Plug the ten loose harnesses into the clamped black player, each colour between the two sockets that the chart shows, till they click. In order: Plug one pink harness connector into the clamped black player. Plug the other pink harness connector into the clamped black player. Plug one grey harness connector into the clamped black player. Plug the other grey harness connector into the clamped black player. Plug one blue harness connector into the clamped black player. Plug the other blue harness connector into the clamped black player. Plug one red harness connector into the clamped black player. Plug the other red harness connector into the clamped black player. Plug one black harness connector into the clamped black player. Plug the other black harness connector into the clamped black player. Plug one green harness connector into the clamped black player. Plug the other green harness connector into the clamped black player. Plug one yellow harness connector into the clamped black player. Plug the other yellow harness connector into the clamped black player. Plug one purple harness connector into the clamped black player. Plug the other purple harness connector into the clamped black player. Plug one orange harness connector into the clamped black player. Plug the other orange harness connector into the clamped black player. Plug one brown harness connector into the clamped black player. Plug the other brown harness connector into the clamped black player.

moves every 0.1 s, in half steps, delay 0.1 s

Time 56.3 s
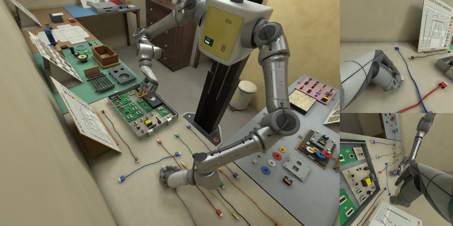C548 R476641404461574446581500441020t514525634i517576635m507547581r489543571e460616529 L507689325464571561586500551005t516467634i518437635m507453578r489456569e614612342

Lt505459480m500500497r500500497
Lt505460480m500500497r500500497
Lt505460480m500500497r500499497
L501496501t505460480m500500497r500499497
L500480503t505460481m500500497r500499497
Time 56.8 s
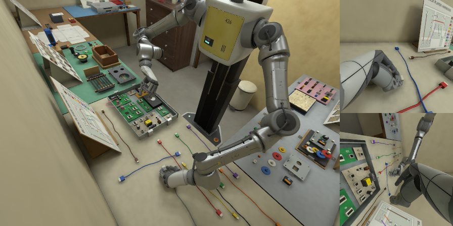C548 R476641404461574446581500441020t514525634i517576635m507547581r489543571e460616529 L507689325464571561586500551005t516466634i518437635m507453573r489455564e615612342

L500458503497502500500t505463483i507536481m500500497r500499497
L499440504493508502500t504470488i505529486m500500497e508458480
L497432506489512503500t502478492i503521491m500500497r500499498
L495426509482518505500t503475491i504525489m500499498r500499499
L495426509478522504500t504471489i506529487
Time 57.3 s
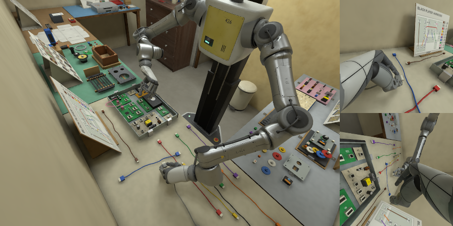C548 R476641404460574446581500441020t514525634i517576635m507547581r489543571e460616529 L506677325467574558589504545006t516466634i517436635m507453568r489454560e618604338

L492426512476526505500t504467486i506532484
L492430515475528507500t505463483i505536480e498462487
L491430516472528507500t505464484i507534482
L491430516472528507500t505463483i507535481
L490432520473528505500t505465484i507534482
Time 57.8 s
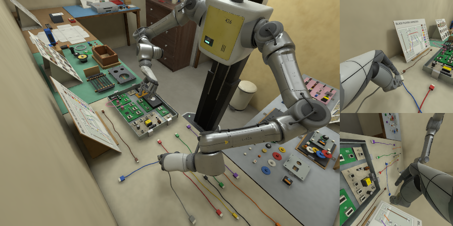C548 R476641404461574446581500441020t514525634i517576635m507547581r489543571e461616529 L505659327475585546596517520006t516466634i517437635m507452567r489453560e620592334

L488432519473528505500t503472489i505527487m500499499
L488432519473528505500t502480494i503520492r500499499
L488432519472528507500t502481494i503519493r500499500
L491434522472528507500t502481494e488464492
L491436522473528505500t502480494m500500501r500501501
